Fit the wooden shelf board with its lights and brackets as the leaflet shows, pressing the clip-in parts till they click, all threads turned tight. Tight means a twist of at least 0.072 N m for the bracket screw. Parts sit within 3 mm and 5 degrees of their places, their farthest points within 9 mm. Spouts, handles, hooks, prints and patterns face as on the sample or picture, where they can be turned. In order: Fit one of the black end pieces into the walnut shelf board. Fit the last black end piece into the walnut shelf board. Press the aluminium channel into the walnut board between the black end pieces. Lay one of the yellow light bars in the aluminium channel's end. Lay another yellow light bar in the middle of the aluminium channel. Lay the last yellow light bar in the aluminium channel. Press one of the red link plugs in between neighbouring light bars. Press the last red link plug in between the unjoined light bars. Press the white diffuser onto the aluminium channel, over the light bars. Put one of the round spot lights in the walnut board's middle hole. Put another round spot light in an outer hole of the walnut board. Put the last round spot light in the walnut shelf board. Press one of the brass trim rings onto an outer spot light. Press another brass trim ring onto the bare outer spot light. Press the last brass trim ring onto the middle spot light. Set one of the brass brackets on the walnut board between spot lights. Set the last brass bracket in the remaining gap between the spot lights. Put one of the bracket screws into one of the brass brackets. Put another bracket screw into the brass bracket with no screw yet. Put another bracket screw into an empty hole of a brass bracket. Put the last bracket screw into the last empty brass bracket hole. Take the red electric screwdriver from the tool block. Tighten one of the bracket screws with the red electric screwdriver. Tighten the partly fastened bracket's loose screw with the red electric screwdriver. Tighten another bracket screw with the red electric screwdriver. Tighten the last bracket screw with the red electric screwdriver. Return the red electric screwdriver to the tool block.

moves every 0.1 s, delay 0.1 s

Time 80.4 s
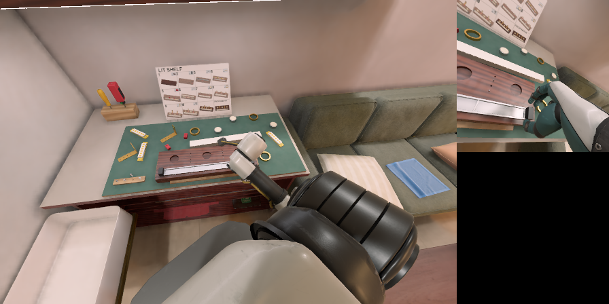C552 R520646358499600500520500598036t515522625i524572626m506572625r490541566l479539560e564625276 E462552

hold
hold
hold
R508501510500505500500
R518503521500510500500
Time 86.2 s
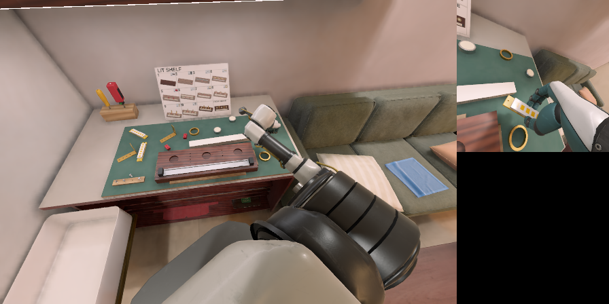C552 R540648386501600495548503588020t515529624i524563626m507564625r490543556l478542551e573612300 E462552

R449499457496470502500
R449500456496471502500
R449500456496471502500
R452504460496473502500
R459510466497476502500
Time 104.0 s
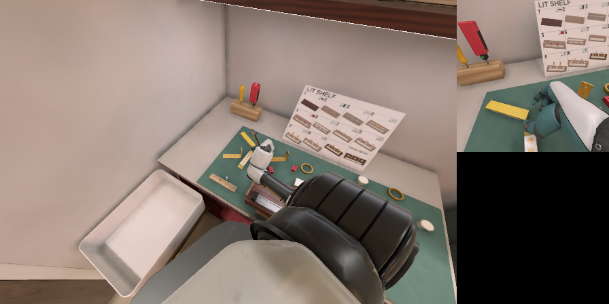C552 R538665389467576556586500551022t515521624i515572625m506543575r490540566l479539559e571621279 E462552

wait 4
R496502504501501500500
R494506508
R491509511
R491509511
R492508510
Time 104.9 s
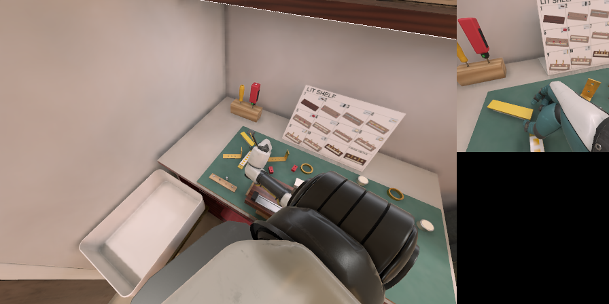C552 R535668392467575557587500550022t515521624i515572625m506543575r490540566l479539559e565624281 E462552

R494506508
R496504506
R498502503
hold
R499499500
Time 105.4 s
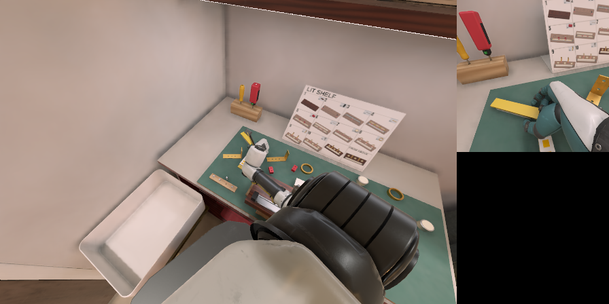C552 R534671395467575557587500550022t515521624i515572625m506543575r490540566l479539559e561625283 E462552

Rt500505500i500495500
R499499500
Ri500495500
Rt500504500i500495500
Ri500495500
Rt499503500i500495500
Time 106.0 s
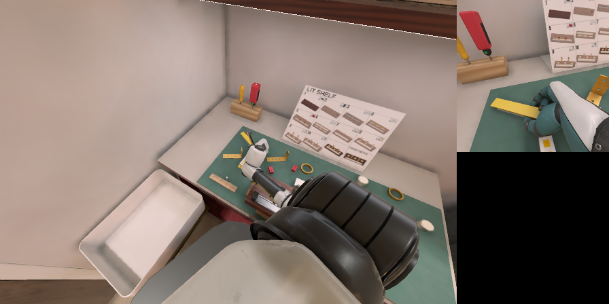C552 R534671395467575557587500550014t516526624i515567625m506543575r490540566l479539559e561625283 E462552

Rt500501500i500498500
Rt500505499i501495498m500500498r500501499l500500499
Rt500506499i501494498m500500497r500500497l500500497
Rm500500497
Ri500496500m500500497r500500497
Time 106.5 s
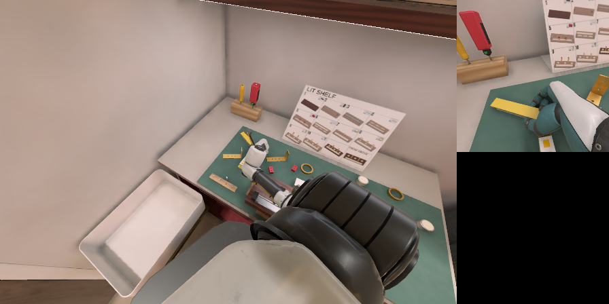C552 R534671395467575557587500550012t516527624i516563625m506543572r490540564l479540557e561625283 E462552

Rm500500497l500501498
Ri500495499m500500497r500501498
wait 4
R499500500499500500500
hold
hold
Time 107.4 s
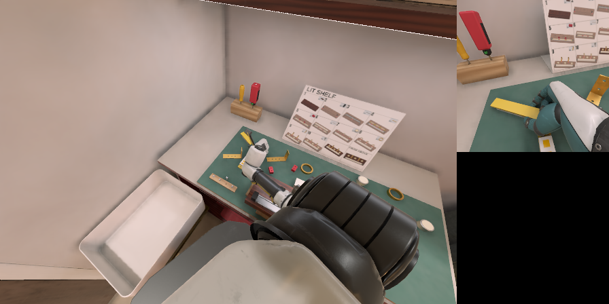C552 R534671395467575557587500550011t516527625i515564626m506544568r490541561l478541555e561625283 E462552

hold
R499497500t500507498i501495498m500500499
R500494500500499499500i501494498r500501499l501500499
R501489501498498498500m500500498r500501498
R502485501495497497500t499505499i500495499m500500499r500500499
R503483502492495495500
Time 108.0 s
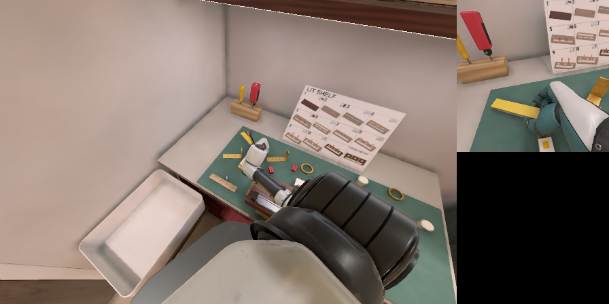C552 R534670395467576556586500551011t516528624i515564625m506544567r490542560l479541554e562625283 E462552

R503483503489493493500t500504499m500500501r500500501l500500501
R504483505487491490500
R505482505485490489500
R505482505485489489500
R505482505486489488500
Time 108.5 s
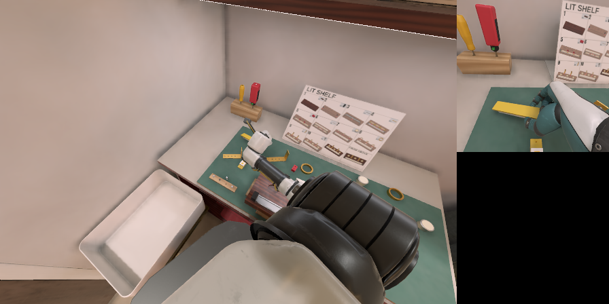C552 R537662397473590534578500562011t515528624i515564625m506544567r490541560l479541555e567619293 E462552

R505482505486489487500
R505483505487490487500
R504484505487490487500
R504485504488490486500
R504485504488489485500
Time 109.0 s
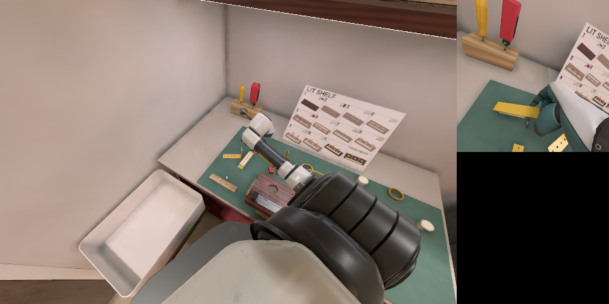C552 R540655398489599510566500575011t515528624i515564625m506544567r490541560l479541555e564616303 E462552

R504486504489489485500
R504487504489489485500
R504488503490490484500
R503489503490490484500
R503490503491490483500
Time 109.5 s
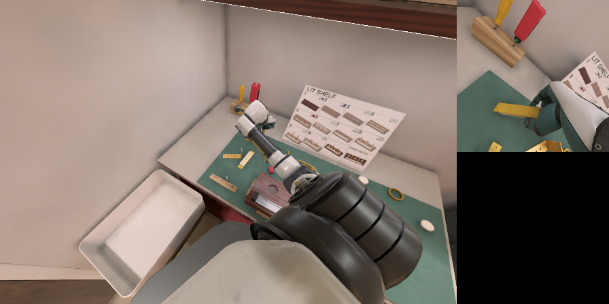C552 R543649399514599491552500586011t515528624i515564625m506544567r490541560l479541555e554615309 E462552

R503491503492489483500
R504492502492489483500
R504493501493489483500
R504494501493490483500
R503496501494490483500
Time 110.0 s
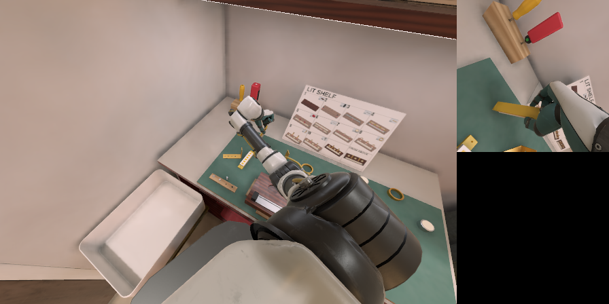C552 R546646401540590484537500593011t515528624i515564625m506544567r490541560l479541555e547615312 E462552

R504496502495489482500
R504497501495489482500
R504498501496489482500t502505499
R504499500497490482500
R505500499498490482500
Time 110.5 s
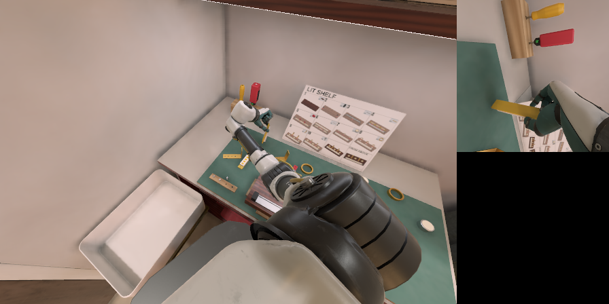C552 R549644402569571487519500598011t516528624i515564625m506544567r490541560l479541555e540618310 E462552

R505500499498490483500
R504501499498491485500
R503501499499494489500t499505499
R502499499500496493500
hold
